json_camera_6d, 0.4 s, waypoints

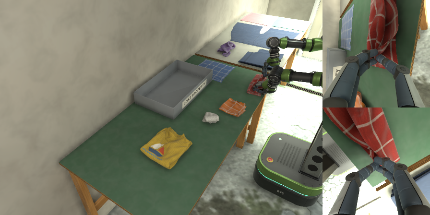R 745 -232 1773, -13 68 72, -53 -67 52, 0, tips 0 -2 145, 12 3 146, -12 5 147. L 639 -124 1674, -32 5 94, 59 79 16, 0, tips 0 8 146, 12 -5 147, -12 -4 147. Base. Camera 1004, -4 -78 -62
{"right": {"position": [0.745, -0.232, 1.773], "rotation": [-0.837, 0.315, -0.446, -0.530, -0.666, 0.525], "gripper": 0.000, "thumb": [0.000, -0.002, 0.145], "index": [0.012, 0.003, 0.146], "middle": [-0.012, 0.005, 0.147]}, "left": {"position": [0.639, -0.124, 1.674], "rotation": [0.738, -0.610, 0.289, 0.591, 0.791, 0.158], "gripper": 0.000, "thumb": [0.000, 0.008, 0.146], "index": [0.012, -0.005, 0.147], "middle": [-0.012, -0.004, 0.147]}, "base": [0.000, 0.000, 0.000]}

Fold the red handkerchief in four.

{"right": {"position": [0.745, -0.236, 1.770], "rotation": [-0.838, 0.315, -0.446, -0.530, -0.666, 0.526], "gripper": 0.000, "thumb": [0.000, 0.014, 0.136], "index": [0.012, -0.009, 0.140], "middle": [-0.012, -0.011, 0.140]}, "left": {"position": [0.638, -0.128, 1.671], "rotation": [0.738, -0.609, 0.289, 0.591, 0.791, 0.158], "gripper": 0.000, "thumb": [0.000, -0.007, 0.139], "index": [0.012, 0.008, 0.142], "middle": [-0.012, 0.008, 0.142]}, "base": [0.000, 0.000, 0.000]}
